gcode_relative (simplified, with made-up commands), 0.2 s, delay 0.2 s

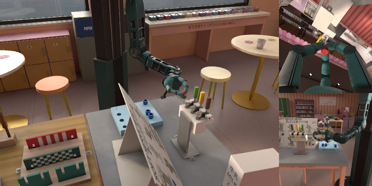R 467 -207 204, 76 -65 4, 65 76 -5, 11, tips 0 -15 151, 11 6 151, -13 7 151. Base. Camera 750 -1090 750, -44 74 -52, 86 51 0

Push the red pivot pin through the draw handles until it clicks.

G91 G1 X15.1 Y-12.9 Z-0.9 A-0.1 B0.7 C-0.5 S9.5
